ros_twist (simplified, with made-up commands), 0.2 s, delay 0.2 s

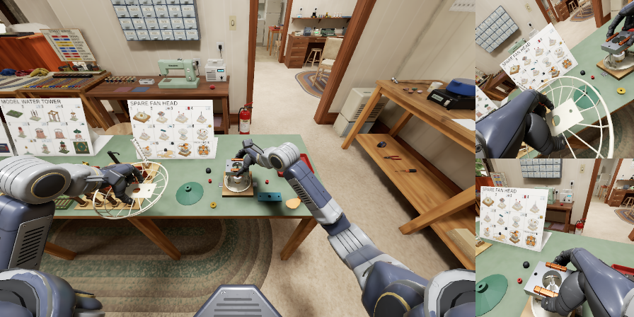R 545 -6 132, 0 57 -82, 100 0 0, 63, tips 14 8 124, 23 86 125, 5 86 125, -10 43 56, -22 42 51. L 383 309 194, 0 -6 -100, -100 0 0, 33, tips 15 -14 124, 16 -79 125, 6 -45 63, -10 -42 56, -22 -42 51. Base. Head 0 45. Camera 107 -7 610, 71 0 -71, 0 -100 -1

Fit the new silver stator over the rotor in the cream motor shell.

right_twist: {linear: {x: 0.001, y: -0.003, z: -0.025}, angular: {x: 0.00, y: 0.00, z: 0.00}}
right_gripper: {position: 0.049}
right_thumb: {thumb_x: 0.000, thumb_y: 0.000, thumb_z: 0.000}
right_index: {index_x: 0.000, index_y: 0.000, index_z: 0.000}
right_middle: {middle_x: 0.000, middle_y: 0.000, middle_z: 0.000}
right_ring: {ring_x: 0.000, ring_y: 0.000, ring_z: 0.000}
right_little: {little_x: 0.000, little_y: 0.000, little_z: 0.000}
left_twist: {linear: {x: 0.000, y: 0.000, z: 0.000}, angular: {x: 0.00, y: 0.00, z: 0.00}}
left_gripper: {position: 0.018}
left_thumb: {thumb_x: 0.000, thumb_y: 0.000, thumb_z: 0.000}
left_index: {index_x: 0.000, index_y: 0.000, index_z: 0.000}
left_middle: {middle_x: 0.000, middle_y: 0.000, middle_z: 0.000}
left_ring: {ring_x: 0.000, ring_y: 0.000, ring_z: 0.000}
left_little: {little_x: 0.000, little_y: 0.000, little_z: 0.000}
cmd_vel: {linear: {x: 0.000, y: 0.000}, angular: {z: 0.00}}
head: {pan: 0.00, tilt: 0.00}
